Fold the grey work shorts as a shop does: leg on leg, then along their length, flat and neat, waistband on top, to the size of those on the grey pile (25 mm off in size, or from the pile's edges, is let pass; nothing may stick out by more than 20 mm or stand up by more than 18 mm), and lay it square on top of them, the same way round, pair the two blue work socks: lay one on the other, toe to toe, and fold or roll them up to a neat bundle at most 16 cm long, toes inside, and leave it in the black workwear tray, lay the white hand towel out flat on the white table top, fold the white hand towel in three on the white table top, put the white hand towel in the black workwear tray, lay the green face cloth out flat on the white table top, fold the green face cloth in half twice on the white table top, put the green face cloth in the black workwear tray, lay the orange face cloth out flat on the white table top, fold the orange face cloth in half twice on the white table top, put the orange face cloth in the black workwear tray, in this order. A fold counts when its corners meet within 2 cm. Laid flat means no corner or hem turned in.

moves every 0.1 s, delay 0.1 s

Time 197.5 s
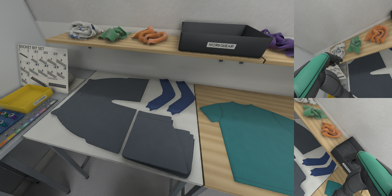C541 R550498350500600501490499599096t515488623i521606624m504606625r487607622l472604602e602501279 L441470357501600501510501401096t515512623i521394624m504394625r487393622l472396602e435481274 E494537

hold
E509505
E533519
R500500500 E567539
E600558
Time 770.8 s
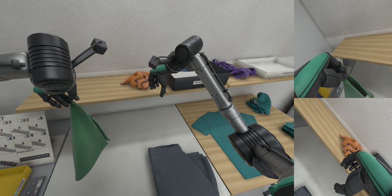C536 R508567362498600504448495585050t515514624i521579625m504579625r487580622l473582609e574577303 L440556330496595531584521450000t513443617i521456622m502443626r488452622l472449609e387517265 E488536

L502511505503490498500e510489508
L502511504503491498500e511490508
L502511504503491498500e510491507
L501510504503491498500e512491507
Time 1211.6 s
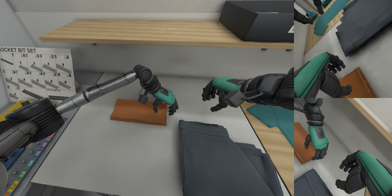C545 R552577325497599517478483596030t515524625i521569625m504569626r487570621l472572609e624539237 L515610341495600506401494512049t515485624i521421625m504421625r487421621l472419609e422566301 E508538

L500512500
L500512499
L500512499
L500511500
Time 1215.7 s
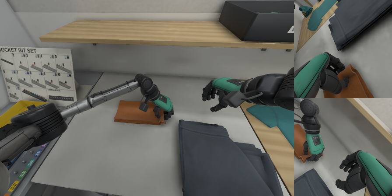C545 R552577325497599517478483596030t515524625i521569625m504569626r487570621l472572609e624539237 L513620341490599506401489512016t515466623i521438625m504434625r488439621l472437609e424570300 E508538

Lr500502500l500502500
Lt500503501
Ll501500500
L497505500t500504501i500498501r500497500l500497500
L496505500501499502500t500502500r500498500
L496505500501499503500t500497500i500501500m500501500r499500500l500501500
L496505501500500503500t501489497i500505498m500503499r500502500l500502500
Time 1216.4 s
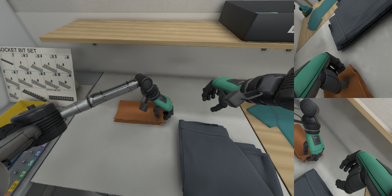C545 R552577325497599517478483596030t515524625i521569625m504569626r487570621l472572609e624539237 L513620341489599507401489511017t515468624i521437625m504435625r488438621l472436609e423569300 E508538

L496505501t502482494i500510497m500505499
L497504500500500502500t503479492i500511497m501506498
L497504500
L497504500i500510497m500505498r500502500l500501500
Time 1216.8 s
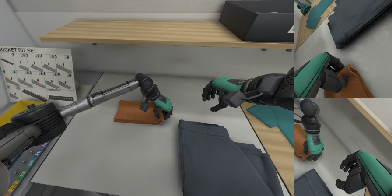C545 R552577325497599517478483596030t515524625i521569625m504569626r487570621l472572609e624539237 L512620341487599507402486511007t516460622i521440624m504437624r488440621l472438609e424569300 E508538

L496504500t501483493
L496504500m500506498l500502500
Li499511497r500502500
hold
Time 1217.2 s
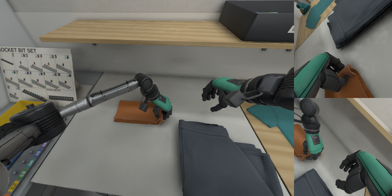C545 R552577325497599517478483596030t515524625i521569625m504569626r487570621l472572609e624539237 L511620342487599507402486511005t517459622i521440624m504437624r488441622l472439609e423569300 E508538

Lt501483493
L497505500m501506498l500501500
Li499512496r500502500
Lt501482492
Lm500506498
Li500512496
L499500501500500500500
L497498501499500499500
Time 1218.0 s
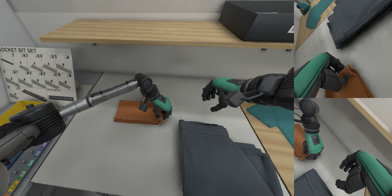C545 R552577325497599517478483596030t515524625i521569625m504569626r487570621l472572609e624539237 L511620341487599507402486511005t516459622i521441625m504438624r488443622l472441609e423569300 E508538

L496497501l501501500
L496495500500500499500m500506498
L497492500500500498500
L498491500500500497500t501481492
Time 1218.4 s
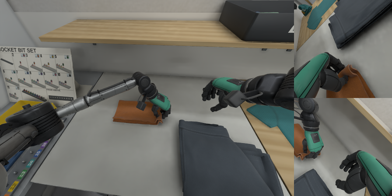C545 R552577325497599517478483596030t515524625i521569625m504569626r487570621l472572609e624539237 L510618341489599507401488511004t516459622i521441625m504440624r488443622l473442609e422569299 E508538

L498491500r500501500
L498492500499501498500i499513495
L498491500499501498500m501506498l500501500
L498491500499500498500
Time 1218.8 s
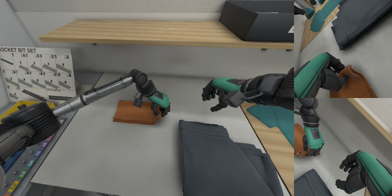C545 R552577325497599517478483596030t515524625i521569625m504569626r487570621l472572609e624539237 L509614342492600506401492512004t516459622i521440625m504440624r488444622l473442609e420568299 E508538

L498493500500500498500
L499497500500500499500
hold
hold
L495491501500500497500
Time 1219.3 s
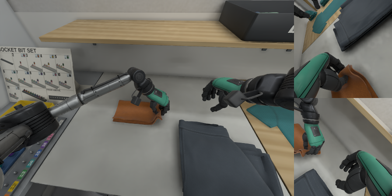C545 R552577325497599517478483596030t515524625i521569625m504569626r487570621l472572609e624539237 L509612342494600506401494512004t516459622i520440625m504440625r488444622l473443609e418568299 E508538

L490482501499500494500
L487479501499500494500
L487480501499500494500
L486482501499500493500r500501500
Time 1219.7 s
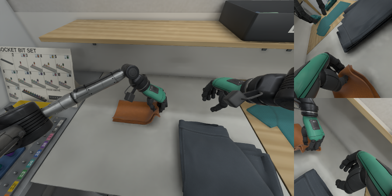C545 R552577325497599517477483596030t515524625i521569625m504569626r487570621l472572609e624539237 L505606342501600505401500512004t516459622i520440625m504440625r488444622l473443609e414567297 E508538

L483486501499500493500
L482488501499500493500
L481489502499500493500
L481492502499500493500
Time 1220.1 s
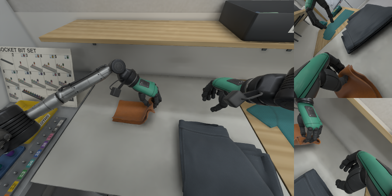C545 R552577325497599517478483596030t515524625i521569625m504569626r487570621l472572609e624539237 L499599342511599504401511512004t516458622i520440625m504440625r488445622l473443609e407566293 E508538

L480496501498500494500
L479497501498500494500i500514495
L479499501498500493500
L479503501498500492500e485500487
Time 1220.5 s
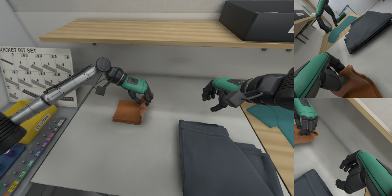C545 R552577325497599517478483596030t515524625i521569625m504569626r487570621l472572609e624539237 L490597343521598502403521511003t516458622i521440625m504439625r488445622l473443609e400566288 E508538

L479507502498499492500t501482492
L479509502499499492500
L479509501499500492500
L481511501498500493500
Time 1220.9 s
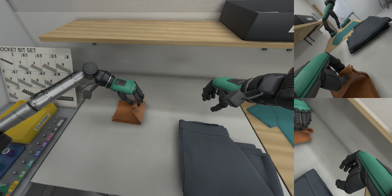C545 R552577325497599517478483596030t515524625i521569625m504569626r487570621l472572609e624539237 L482599344533594501406533510003t517458622i521440625m504439625r488445622l473443609e394567282 E508538

L484514501498500494500
L484515501499500494500m500507497
L485514501499500493500
L488513500499500495500
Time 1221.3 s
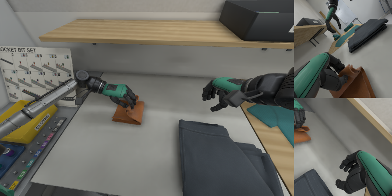C545 R552577325497599517478483596030t515524625i521569625m504569626r487570621l472572609e624539237 L474604344542591499410542509003t517458622i521440625m504439625r488445622l473443609e392570278 E508538

L491511500499500497500
L492510500499500498500
L492510500500500498500
L495506500
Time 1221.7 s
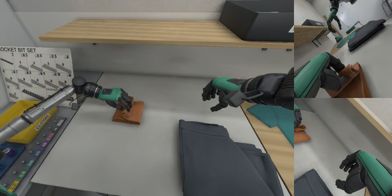C545 R552577325497599517478483596030t515524625i521569625m504569626r487570621l472572609e624539237 L470609344548588498412548508003t517458622i521439626m504439625r488445622l473443609e392572276 E508538

hold
hold
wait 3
L497500501
L495501501
